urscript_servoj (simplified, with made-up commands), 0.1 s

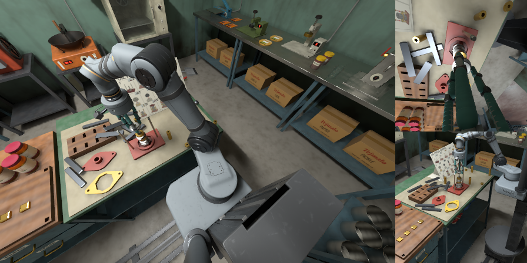R joints 15 -51 22 91 -22 79 47, 507 176 201, -1 0 -100, -55 -83 0, 50. Torso joints 725. Base. Camera -1 130 746, 46 -31 -83, -56 -83 0
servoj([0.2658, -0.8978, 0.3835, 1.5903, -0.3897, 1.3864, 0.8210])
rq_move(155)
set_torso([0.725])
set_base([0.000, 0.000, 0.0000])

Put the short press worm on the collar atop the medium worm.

servoj([0.2702, -0.9023, 0.3858, 1.5993, -0.3815, 1.3707, 0.8254])
rq_move(173)
